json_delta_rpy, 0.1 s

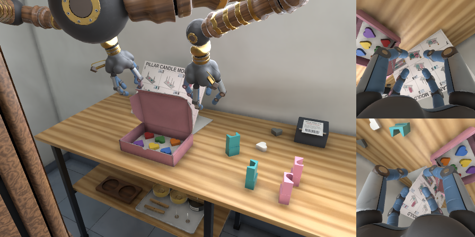R 599 -222 1026, 33 7 -94, -3 100 6, 63, tips 0 -41 179, 42 0 179, -1 41 179, -42 0 179. L 594 140 1025, 33 -6 -94, 1 100 -6, 63, tips 0 41 179, 41 0 179, 0 -41 179, -41 0 179. Base. Camera -243 -589 1425, 76 44 -47, 48 -87 -4

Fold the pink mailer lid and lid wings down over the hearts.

{"right": {"position": {"x": 0.6, "y": 1.4, "z": -3.1}}, "left": {"position": {"x": 0.2, "y": -2.2, "z": -2.1}, "grip": 0.33}}
